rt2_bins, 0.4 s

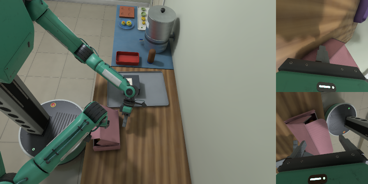R 489 -185 205, -19 12 -98, -98 -12 17, 108. L 633 -96 50, -6 -74 -67, -5 -67 74, 0. Base. Camera 673 -495 1043, 1 55 -84, 99 12 9

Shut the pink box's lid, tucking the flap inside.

0 125 153 117 107 101 153 4 128 128 128 128 128 128 255 128 128 128
